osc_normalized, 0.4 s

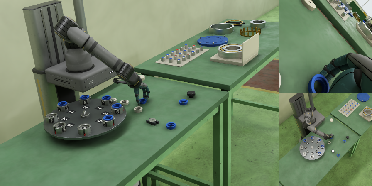R 424 45 15, 0 1 -100, -1 100 1, 36, tips 13 15 105, 20 63 105, 6 63 105. Base. Camera 1504 -1183 783, -61 68 -41, 77 63 -9

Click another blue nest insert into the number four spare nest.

[-0.001, 0.000, 0.039, -0.020, 0.001, 0.000, 0.50, -0.002, 0.009, -0.003, -0.003, -0.009, -0.001, 0.000, -0.012, -0.004, 0.000, 0.000, 0.000]
